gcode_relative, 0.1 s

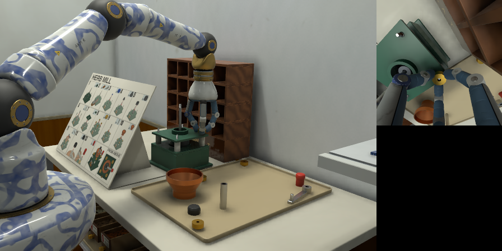R 640 160 941, -1 -1 -100, 42 -91 0, 19, tips 0 -17 145, 15 9 145, -16 8 145. Base. Camera -52 -717 1219, 57 79 -23, 81 -59 1

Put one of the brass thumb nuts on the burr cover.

G91 G1 X0.0 Y0.0 Z0.0 A0.1 B0.0 C0.6 S3.4
M100 (thumb) 0.0 -2.9 1.8
M100 (index) 2.2 0.7 2.4
M100 (middle) -1.4 1.3 1.6
